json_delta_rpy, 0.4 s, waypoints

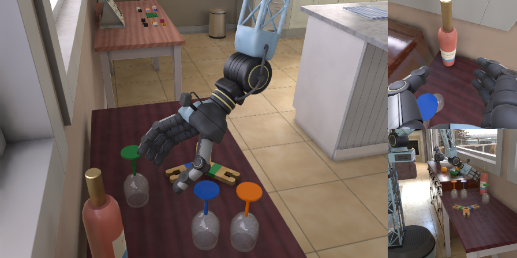R 723 -127 226, 70 33 -63, 42 -91 -1, 104, tips 0 -65 176, 30 62 178, 0 62 178, -30 62 178. Camera 742 450 695, -12 -83 -54, -99 14 0

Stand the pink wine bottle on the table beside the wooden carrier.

{"arm": {"position": {"x": 78.3, "y": 51.8, "z": -34.2}, "rotation": {"roll": -0.7, "pitch": 1.0, "yaw": 8.3}, "thumb": {"thumb_x": 0.0, "thumb_y": 1.6, "thumb_z": 0.0}, "index": {"index_x": 0.0, "index_y": -0.8, "index_z": 0.0}, "middle": {"middle_x": 0.0, "middle_y": -0.8, "middle_z": 0.0}, "ring": {"ring_x": 0.0, "ring_y": -0.8, "ring_z": 0.0}}}
